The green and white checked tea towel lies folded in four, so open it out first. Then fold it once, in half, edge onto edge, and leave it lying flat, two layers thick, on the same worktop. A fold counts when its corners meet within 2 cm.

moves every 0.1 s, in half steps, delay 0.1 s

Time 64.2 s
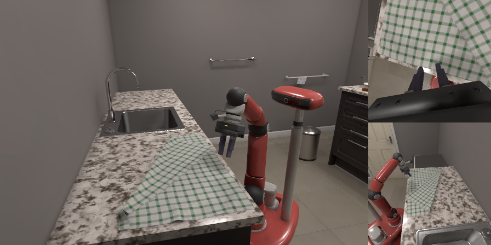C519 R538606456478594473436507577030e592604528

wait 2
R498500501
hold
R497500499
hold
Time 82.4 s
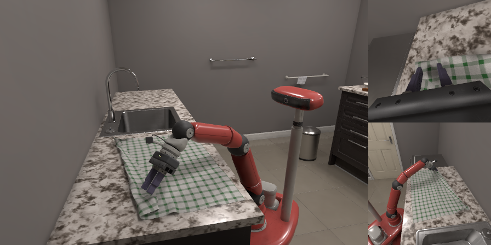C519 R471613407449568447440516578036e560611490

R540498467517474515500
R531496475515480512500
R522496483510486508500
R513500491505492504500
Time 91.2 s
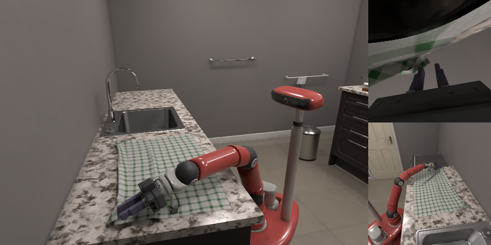C519 R452614387415526454546491412031e564616474

R530430535471502485500
R539450546463502462504
R544466550460502449500
R544472550461502447504
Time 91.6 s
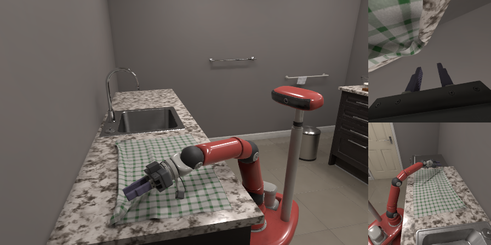C519 R459601394419528449541465416038e566612484

R543476548461502447500
R544478550462504448504
R542484551466512451500
R539490553471522452504
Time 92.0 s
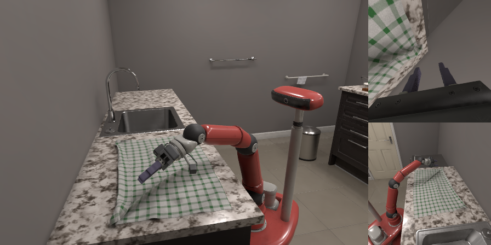C519 R468597405430542441518431430046e569608493

R538498552475532454500
R536502553478538455503
R535506554480542454500
R533504555481544455504
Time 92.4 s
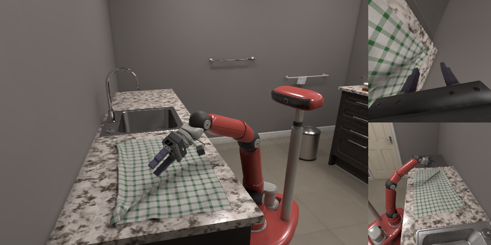C519 R475596414433553447483420442053e572607496

R535504554479542456500
R535506554478542455504
R536506555480542454500
R535504554480542454503
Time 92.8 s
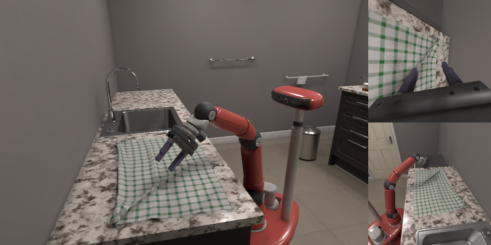C519 R483598425438567458443426466061e573606498

R536504555480542454500
R535506558479544456504
R536510560481546460500
R537512562483548463506
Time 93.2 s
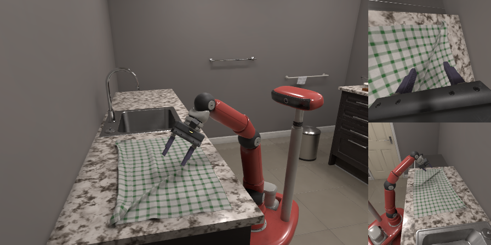C519 R490599436451579465415447498068e573606499

R535518565484552468500
R535520570487556473505
R539522575488558474500
R539522575490560473506
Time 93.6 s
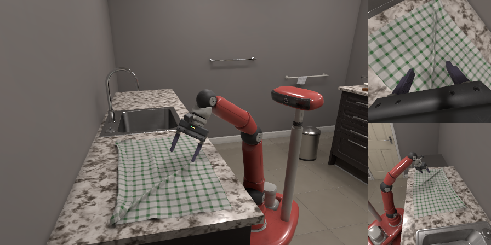C519 R498602450459587472412470536079e578604507

R538522573490558473500
R535522573488558474505
R537522576488558474500
R534520568489554476500
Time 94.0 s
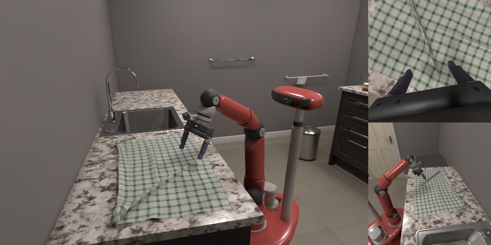C519 R505607465465592481432489572090e584603517

R522512541495532484500
R507504515498512494500
R500500500
hold
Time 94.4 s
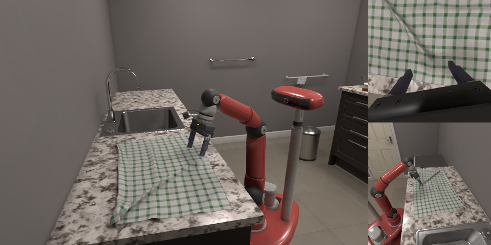C519 R510610474472595484452500587090e587603523

hold
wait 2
R499500498
hold
hold
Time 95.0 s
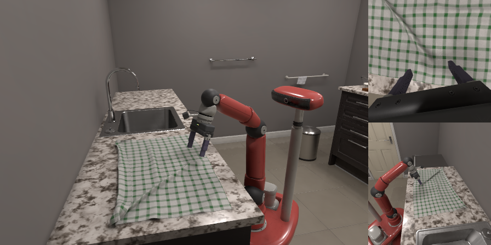C519 R510610474472595485451500587090e587603522

hold
R495498548500514500483e506502525
R491496596500528500466
R488494622500536500500
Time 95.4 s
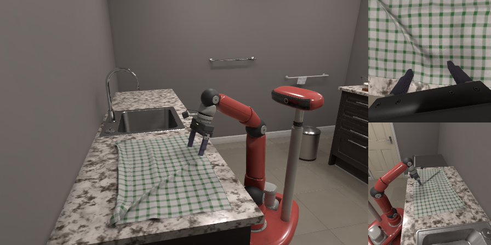C519 R509610480471595487457500590079e587603524

R488496617501538502467
R487498613501536502500
R488498610500536500484
R487504606501534497500
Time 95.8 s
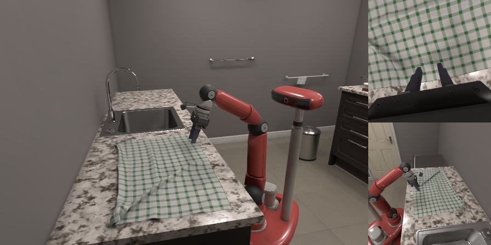C519 R507609504467594494482500598032e592604531

R487510601501532494493
R487516594500528493500
R486522590499526491494
R487526587498524489500
